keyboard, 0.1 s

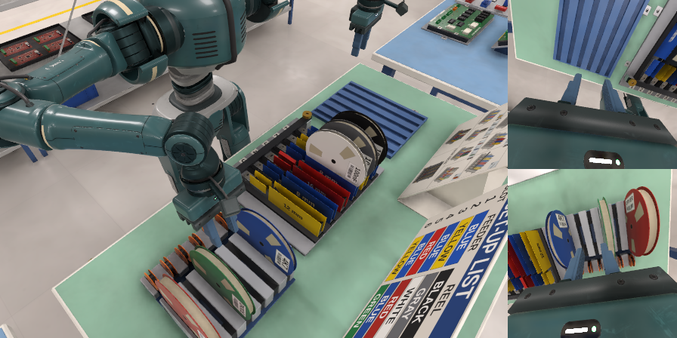R -49 546 320, 19 97 -16, -68 1 -73, 31. L 320 538 945, 1 100 0, -60 1 -80, 40. Base. Camera 757, 1 76 65, 100 -1 0

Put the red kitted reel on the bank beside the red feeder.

R> a16 f1 s18
